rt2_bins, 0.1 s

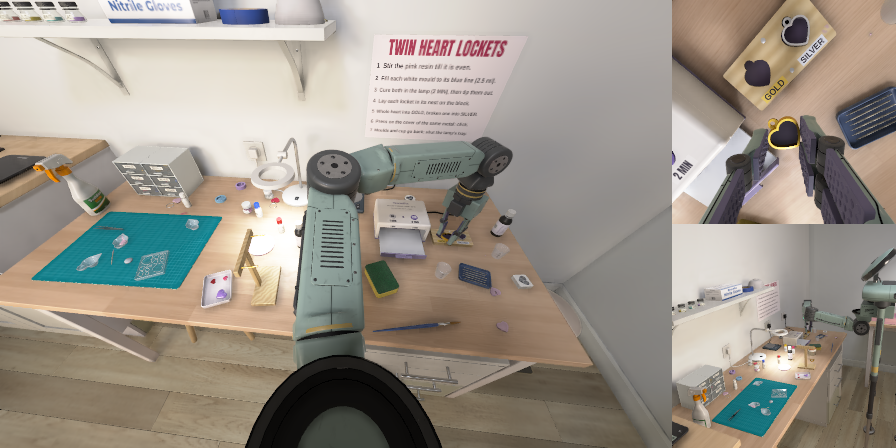R 714 -297 88, -1 0 -100, -74 -68 1, 29. Base. Head 4 45. Camera 237 6 581, 70 5 -71, 7 -100 0

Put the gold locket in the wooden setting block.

0 133 128 121 130 126 125 202 128 128 128 128 128
